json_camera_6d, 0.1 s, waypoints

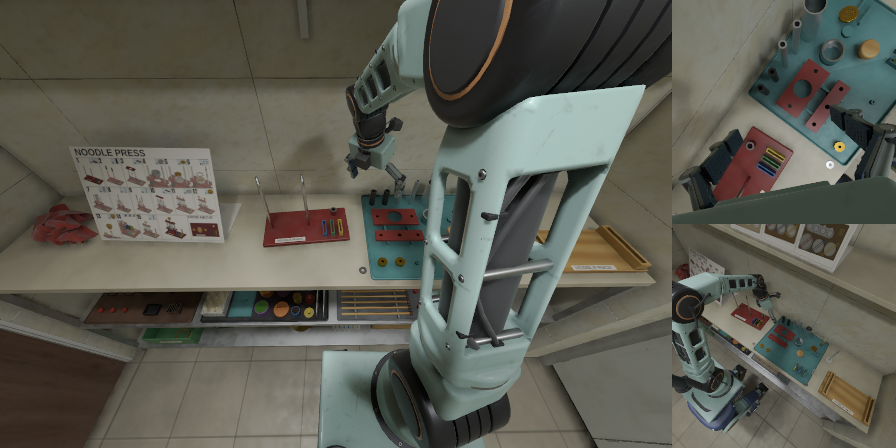R 119 -119 679, 21 44 87, 79 45 -42, 138. Base. Camera 616, 0 -65 -76
{"arm": {"position": [0.119, -0.119, 0.679], "rotation": [0.582, -0.773, 0.252, 0.786, 0.454, -0.420], "gripper": 0.138}, "base": [0.000, 0.000, 0.000]}

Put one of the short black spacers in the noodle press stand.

{"arm": {"position": [0.120, -0.118, 0.678], "rotation": [0.580, -0.775, 0.252, 0.788, 0.454, -0.417], "gripper": 0.138}, "base": [0.000, 0.001, 0.000]}
